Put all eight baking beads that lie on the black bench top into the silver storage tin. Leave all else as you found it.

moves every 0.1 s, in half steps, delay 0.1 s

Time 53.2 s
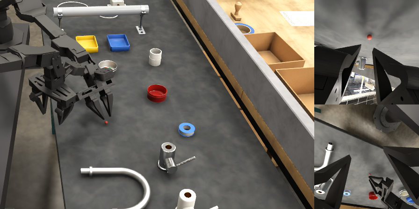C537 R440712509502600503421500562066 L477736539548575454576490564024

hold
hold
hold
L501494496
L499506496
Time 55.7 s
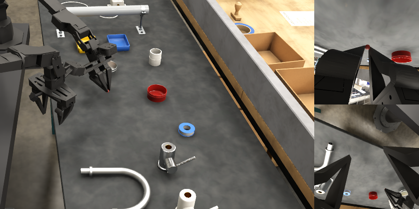C537 R440712509502600503421500562066 L476728569548581465568492573008

L494448649501478502500
L495452647500478500500
L495456645500478500500
L496464634500480500500
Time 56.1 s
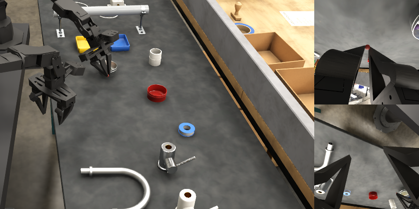C537 R440712509502600503421500562066 L474728592546585474559492580008

L498476619500482500500
L501504593501486502500
L502530568501490502500
L502536537500496500500
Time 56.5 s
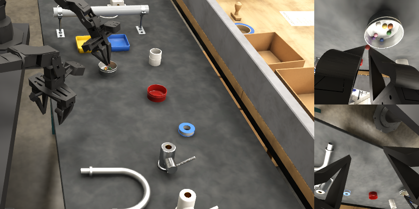C537 R440712509502600503421500562066 L473731612545587481551492585008

L501536512
L500530500500500500500
hold
L501504496
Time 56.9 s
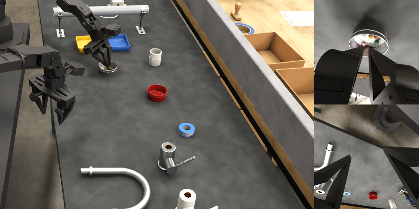C537 R440712509502600503421500562066 L473737616544588482550492586008

hold
hold
hold
L503494497499500498510
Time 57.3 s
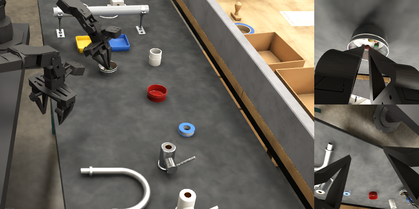C537 R440712509502600503421500562066 L473738616544588483550492586008

L503494497499500498506
hold
hold
L503484495
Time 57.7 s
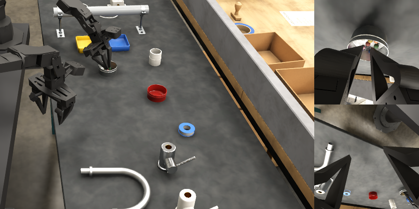C537 R440712509502600503421500562066 L472739616544588483550492586014

L507454496496500495500
L508416500496500493500
L501380504495498491500
L492350508494498487540
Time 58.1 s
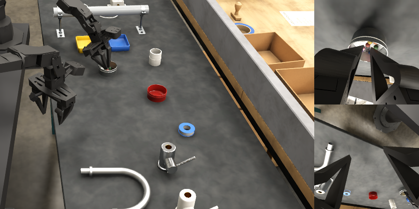C537 R440712509502600503421500562066 L472738616542589484550492586014

L478346517494498487540
L467358522495498489540
L463384523
L465414522
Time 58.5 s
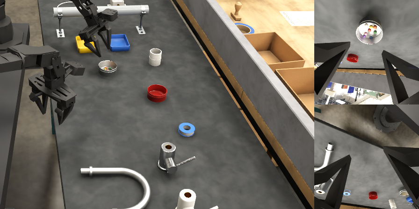C537 R440712509502600503421500562066 L468721619544588483549492587066

L475440515
hold
hold
hold
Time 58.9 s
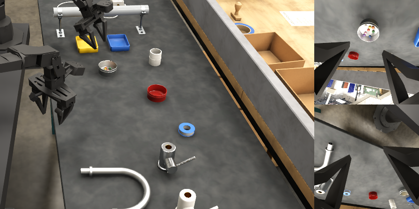C537 R440712509502600503421500562066 L464716621544588484549492587066

L499466502
hold
hold
hold
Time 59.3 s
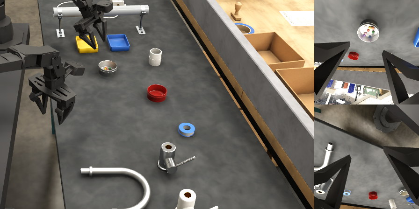C537 R440712509502600503421500562066 L464716621544588484549492587066

hold
hold
hold
hold
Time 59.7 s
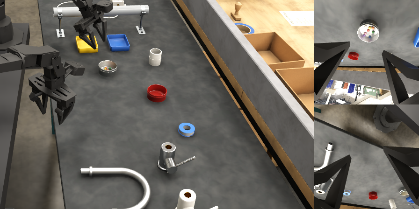C537 R440712509502600503421500562066 L464716621544588484549492587066

done
